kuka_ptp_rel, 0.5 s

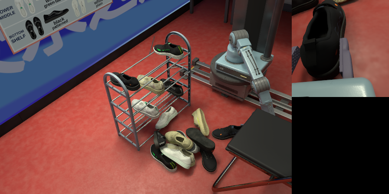R joints -49 104 19 70 138 -124 -141, 397 270 52, 62 -77 -16, -78 -63 2, 72. Torso joints 9. Base. Camera 1731 731 1593, -50 -54 -67, -66 74 -10

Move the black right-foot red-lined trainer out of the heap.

PTP_REL {A1 -5.57, A2 -6.23, A3 -1.99, A4 4.88, A5 6.51, A6 1.05, A7 9.30}
GRIP(67.0)
